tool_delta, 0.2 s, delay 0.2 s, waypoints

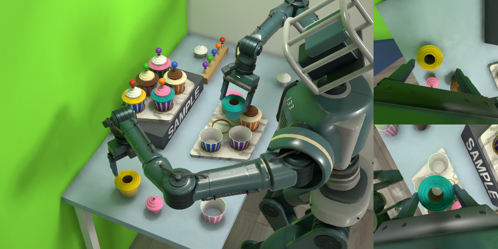R 142 1210 1279, -22 94 -25, -77 -1 64, 84. L -200 1257 1049, 0 100 0, 83 0 56, 99. Base. Camera 1381, -1 72 70, 100 2 0

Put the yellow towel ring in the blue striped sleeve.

R514451525505501488497 L501481510500499500500 B500500500
